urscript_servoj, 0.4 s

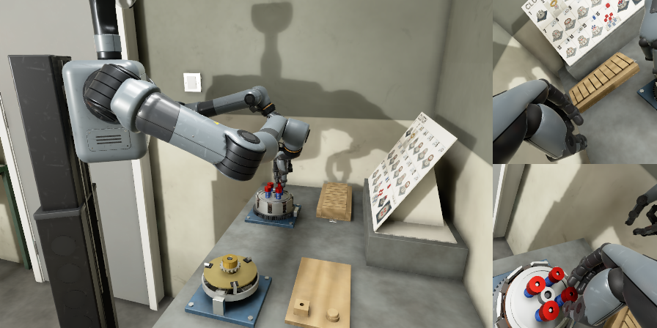R joints 55 33 -60 91 80 -59 -29, 554 50 125, 1 -1 -100, 5 100 -1, 20, tips 15 29 123, 25 67 125, 6 65 124, -13 41 60. L joints 29 54 -23 104 60 -68 4, 625 254 205, 0 1 -100, -86 51 0, 13, tips 17 -32 124, 25 -62 124, 6 -61 124, -13 -40 66. Torso joints 716. Base. Camera 194 -963 524, 22 93 -30, 97 -23 -1
servoj([0.9646, 0.5724, -1.0402, 1.5905, 1.3959, -1.0317, -0.5049]) # right
rq_move(202) # right
set_thumb([0.015, 0.029, 0.123]) # right
set_index([0.025, 0.067, 0.125]) # right
set_middle([0.006, 0.065, 0.124]) # right
set_ring([-0.013, 0.041, 0.060]) # right
servoj([0.5087, 0.9454, -0.4059, 1.8158, 1.0438, -1.1841, 0.0714]) # left
rq_move(221) # left
set_thumb([0.017, -0.032, 0.124]) # left
set_index([0.025, -0.062, 0.124]) # left
set_middle([0.006, -0.061, 0.124]) # left
set_ring([-0.013, -0.040, 0.066]) # left
set_torso([0.716])
set_base([0.000, 0.000, 0.0000])

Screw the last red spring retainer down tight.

servoj([1.0896, 0.4008, -1.0039, 1.2304, 1.7126, -1.3491, -1.2222]) # right
rq_move(210) # right
set_thumb([0.017, 0.033, 0.123]) # right
set_index([0.025, 0.065, 0.124]) # right
set_middle([0.006, 0.064, 0.124]) # right
set_ring([-0.013, 0.040, 0.067]) # right
servoj([0.5085, 0.9460, -0.4066, 1.8229, 1.0404, -1.1874, 0.0777]) # left
